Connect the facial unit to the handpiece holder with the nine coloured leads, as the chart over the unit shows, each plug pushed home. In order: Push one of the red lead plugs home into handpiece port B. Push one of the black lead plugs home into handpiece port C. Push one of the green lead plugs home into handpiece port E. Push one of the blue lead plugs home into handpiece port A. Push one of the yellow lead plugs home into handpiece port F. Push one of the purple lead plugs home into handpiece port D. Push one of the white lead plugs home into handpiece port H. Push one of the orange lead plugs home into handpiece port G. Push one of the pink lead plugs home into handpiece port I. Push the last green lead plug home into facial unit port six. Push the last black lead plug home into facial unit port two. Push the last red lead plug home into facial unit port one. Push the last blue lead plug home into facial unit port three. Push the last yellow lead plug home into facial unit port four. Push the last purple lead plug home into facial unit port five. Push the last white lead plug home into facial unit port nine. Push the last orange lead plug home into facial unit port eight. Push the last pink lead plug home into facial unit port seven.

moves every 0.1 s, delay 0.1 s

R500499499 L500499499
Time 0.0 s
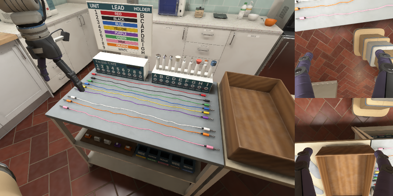C544 R618583280500600500407500538126t500426646i500574647e624498227 L431568344500600500593500462127t500575646i500426647e400486298 E522544

E500492
E500476
E500463
E500464
hold
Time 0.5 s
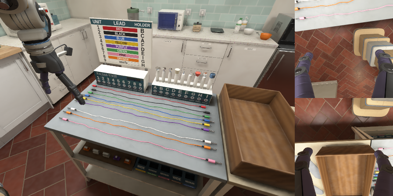C537 R618585279500600500407500538126t500426646i500574647e624500226 L431570343500600500593500463127t500575646i500426647e400488297 E522537

hold
hold
hold
hold
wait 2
R499497499e495492502 L499497498e505493498
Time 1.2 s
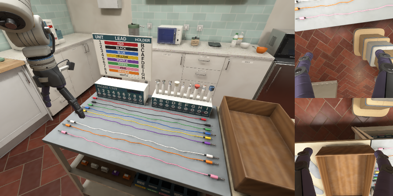C535 R618586278500600500407500538126t500426646i500574647e624501226 L431571342500600500593500463127t500575646i500426647e400489296 E522535

R499492499e487477502 L499492498e512481493
R500488498e484471502 L500488499e516475491
R500490498e486476502 L500490499e516478493
Re491487503 Le511488496
L500498499
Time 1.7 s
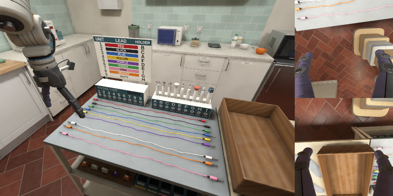C535 R618586279500600500407500538126t500426646i500574647e617493226 L431571342500600500593500463127t500575646i500426647e407483292 E522535

hold
hold
hold
L499497498t500491500i500510500
L499495498t500488500i500512500e499501502
L500496499t500489500i500511500e499502503
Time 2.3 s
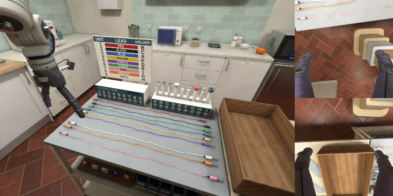C535 R618586279500600500407500538126t500426646i500574647e617493226 L431570342500600500593500462121t500569647i500432647e406483292 E522535

L500498499t500492500i500511500
Lt500494500i500511500
Lt500495500i500511500
Lt500494500i500511500
Lt500493500i500511500
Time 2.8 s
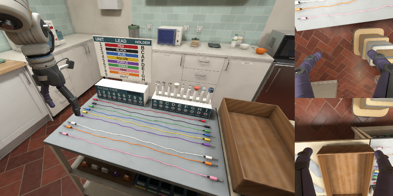C535 R618586279500600500407500538126t500426646i500574647e617493226 L431570342500600500593500463091t500557646i500449647e406483292 E522535

L499498498t500492500i500511500
Lt500492500i500511500
L500498498t500492500i500512500
L500498498t500492500i500512500
Lt500492500i500512500
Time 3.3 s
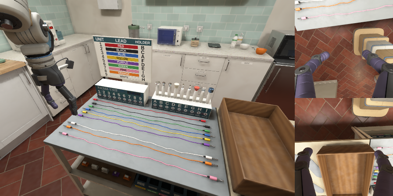C535 R618586279500600500407500538126t500426646i500574647e617493226 L431570342500600500593500463063t500544646i500466647e406483292 E522535

Lt500489500i500512500
Lt500488500i500506500
Lt500488500i500505500 B500501498
Lt500490499i500502499 B499502492
Lt500491497i500516495 B498504485
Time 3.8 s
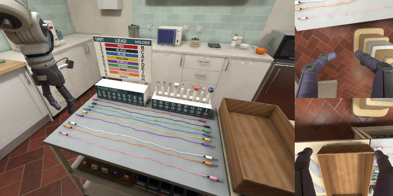C535 R618586279500600500407500538126t500426646i500574647e617493225 L431569342500600500593500463034t500528647i500478647e406483292 E522535

Lt500495500i500501500 B497507478
Lt500492498i500511496 B496509471
Lt500500501i500494502 B495511465
Lt500501501 B495513458
B494515451
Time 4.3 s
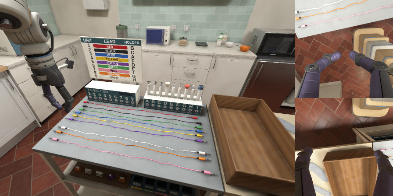C535 R618586278500600500407500538126t500426646i500574647e616493224 L431569342500600500593500463018t500519645i500485645e406483293 E522535

B493517447
B493519441
B493520435
R499498499 B492521432
B491522428
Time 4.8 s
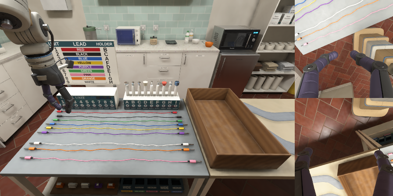C535 R618586279500600500407500538126t500426646i500574647e616493223 L431570342500600500593500463025t500521646i500480647e406483294 E522535

B491523424
B491524423
B491525421
B491526417
B491526416
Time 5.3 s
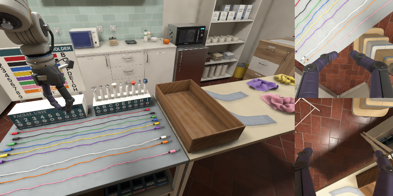C535 R618586279500600500407500538126t500426646i500574647e615493222 L431569342500600500593500463025t500521646i500480647e406483295 E522535

B490526417
B490526417
B491525420
B491526419
B491524423
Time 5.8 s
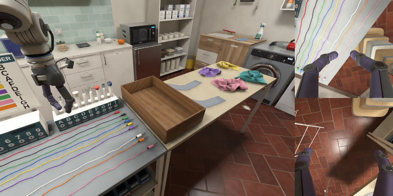C535 R618586279500600500407500538126t500426646i500574647e616493223 L431569342500600500593500463025t500521646i500480647e407483295 E522535

B491523424
B492522428
B492521433
B492520437
B493518443
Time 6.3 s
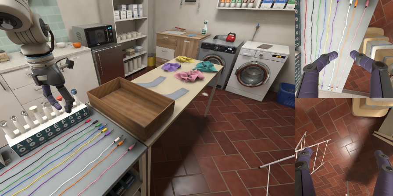C535 R618586279500600500407500538126t500426646i500574647e616493223 L431570342500600500593500463025t500521646i500480647e406483294 E522535

B494516448
B494514454
B495513459
B496511466
B496508473
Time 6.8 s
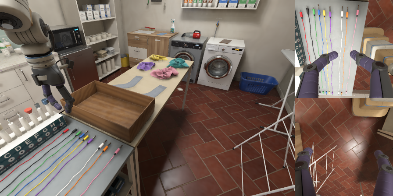C535 R618586279500600500407500538126t500426646i500574647e617493225 L431570342500600500593500463025t500521646i500480647e406483293 E522535

B497506481
B499504487
hold
hold
hold
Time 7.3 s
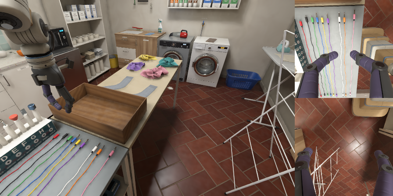C535 R618586279500600500407500538126t500426646i500574647e617493226 L431570342500600500593500463025t500521646i500480647e406483292 E522535

hold
hold
hold
hold
E506501
E527507
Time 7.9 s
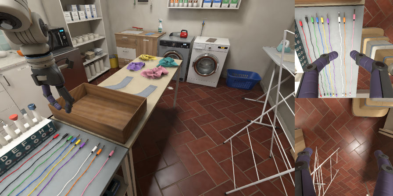C535 R618586278500600500407500538126t500426646i500574647e617493226 L431570342500600500593500462025t500521646i500480647e406483292 E522535

E559516
E589524
E604528
E599527
E573520
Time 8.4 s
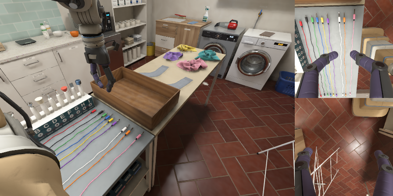C541 R627584232500600500428500569126t500426646i500574647e607491184 L477568361500600500572500431025t500521646i500480647e435481324 E544541

hold
hold
hold
hold
hold
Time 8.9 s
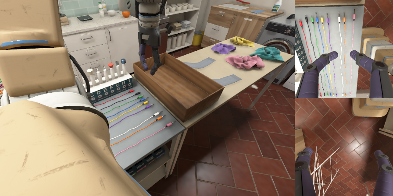C544 R624583208500600500443500582126t500426646i500574647e595490165 L502567364500600500557500418025t500521646i500480647e454480335 E555544

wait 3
L497497503501497499500
L493495508501492497500
L488493514501487496500
L483490520502482494500
L479489524502477492500e477505498
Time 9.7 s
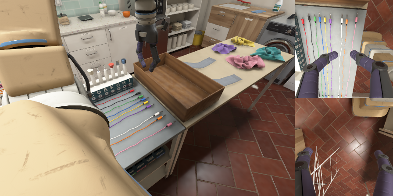C544 R624583208500600500443500582126t500426646i500574647e595490165 L499565369505600502569498427025t500521646i500480647e447482336 E555544

L473491527502472491500e474507498
L467493530501467490500e469511500
L461497530499464489500e466516501
L457502528496462488500e465521501
L455510526494459487500
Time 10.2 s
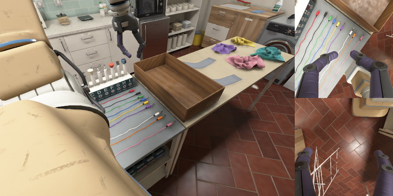C544 R625583208500600500443500582126t500426646i500574647e595490165 L482562385521597509596481479025t500521646i500480647e428490335 E555544

L456519522491458488500
L459529517488458488500
L465538512485459489500
L472546507482460490500e480545511
L482551502480462492500e486548513
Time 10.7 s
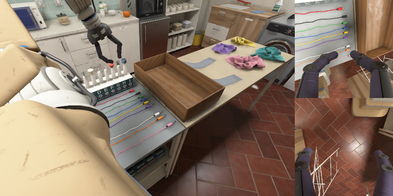C544 R625583208500600500443500582126t500426646i500574647e596490165 L461578396537593509574465558025t500521646i500480647e412511338 E555544

L492554497478464494500e495547516
L502554494477468496500e503544518
L511550493478471499500e511540520
L517544492480475503500e516534521
L521538493481477506500e524527523
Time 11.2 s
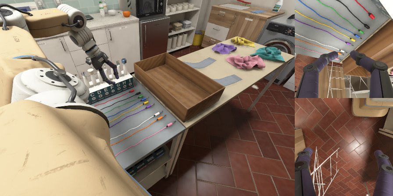C544 R625583208500600500443500582126t500426646i500574647e596490165 L461607394542590495520496598025t500521646i500480647e415534348 E555544

L521528496484479508500e528518521
L520521498487481510500
L517512502491483512500
L514504507494483513500e531505516
L510497511497484513500e530498515
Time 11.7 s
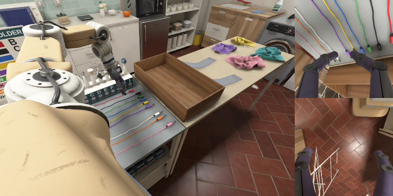C544 R625583208500600500443500582126t500426646i500574647e595490165 L472620394530594485481521596025t500521646i500480647e430540358 E555544

L505491513500486513500e527490511
L502486515502487513500e525484509
L499484515504488512500e522481506
L496481515505489511500e518484505
L495481513505491509500e518484503
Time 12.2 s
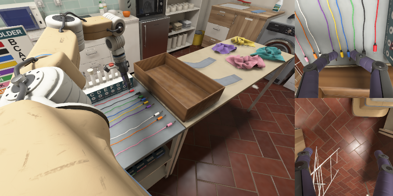C544 R625583208500600500443500582126t500426646i500574647e595490164 L473615402511599493453511588025t500521646i500480647e442533362 E555544

L495484510504493507500
L495485508504494506500
L496489505503496504500
L498493502501498502500
hold
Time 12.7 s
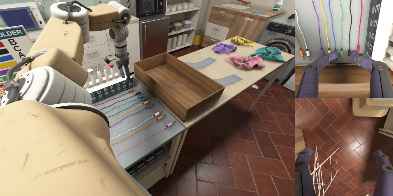C544 R624583208500600500443500582126t500426646i500574647e595490164 L470608408501600500443501582025t500521646i500480647e446529362 E555544

hold
hold
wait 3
L501498497
hold
hold
